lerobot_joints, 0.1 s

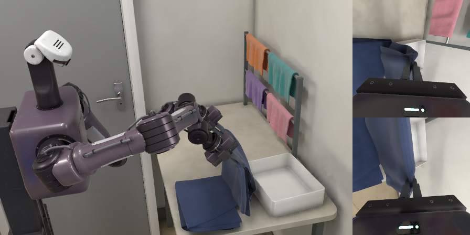R joints 112 14 -117 90 -58 -22 76, 648 -37 246, 68 -1 -73, 73 -1 68, 7. L joints 25 3 -8 104 -5 -85 -77, 651 172 246, 68 -1 -73, 73 -2 68, 6. Torso joints 760. Base. Camera 279 -1178 1081, 12 87 -47, 98 -17 -7
{"right_j1.pos": 111.6, "right_j2.pos": 14.4, "right_j3.pos": -117.1, "right_j4.pos": 90.3, "right_j5.pos": -58.1, "right_j6.pos": -21.5, "right_j7.pos": 75.9, "right_grip.pos": 6, "left_j1.pos": 24.7, "left_j2.pos": 2.5, "left_j3.pos": -8.3, "left_j4.pos": 104.0, "left_j5.pos": -5.3, "left_j6.pos": -85.2, "left_j7.pos": -77.0, "left_grip.pos": 6, "t1.pos": 760.2, "forward.pos": 0.0, "left.pos": 0.0, "turn_left.pos": 0.0}

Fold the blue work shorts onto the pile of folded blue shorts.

{"right_j1.pos": 111.6, "right_j2.pos": 13.9, "right_j3.pos": -118.5, "right_j4.pos": 91.0, "right_j5.pos": -56.9, "right_j6.pos": -22.3, "right_j7.pos": 76.9, "right_grip.pos": 6, "left_j1.pos": 23.4, "left_j2.pos": 3.2, "left_j3.pos": -8.7, "left_j4.pos": 104.5, "left_j5.pos": -5.1, "left_j6.pos": -83.7, "left_j7.pos": -76.6, "left_grip.pos": 0, "t1.pos": 759.5, "forward.pos": 0.0, "left.pos": 0.0, "turn_left.pos": 0.0}
